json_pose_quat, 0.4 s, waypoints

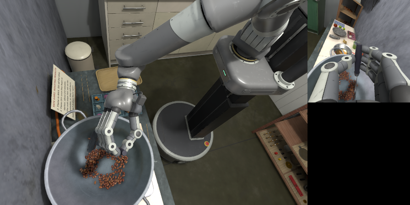R 617 378 443, 16 93 -34, 90 1 44, 10, tips 0 -19 176, 30 14 177, 0 14 177, -30 13 177. Base. Camera 615 505 950, -21 -47 -86, -98 11 18
{"arm": {"position": [0.617, 0.378, 0.443], "rotation": [0.252, -0.480, -0.663, -0.516], "gripper": 0.010, "thumb": [0.000, -0.019, 0.176], "index": [0.030, 0.014, 0.177], "middle": [0.000, 0.014, 0.177], "ring": [-0.030, 0.013, 0.177]}, "base": [0.000, 0.000, 0.000]}

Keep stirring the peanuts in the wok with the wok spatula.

{"arm": {"position": [0.593, 0.390, 0.428], "rotation": [0.289, -0.504, -0.629, -0.517], "gripper": 0.000, "thumb": [0.000, 0.009, 0.163], "index": [0.030, -0.001, 0.171], "middle": [0.000, -0.004, 0.169], "ring": [-0.030, 0.000, 0.172]}, "base": [0.001, 0.000, 0.000]}
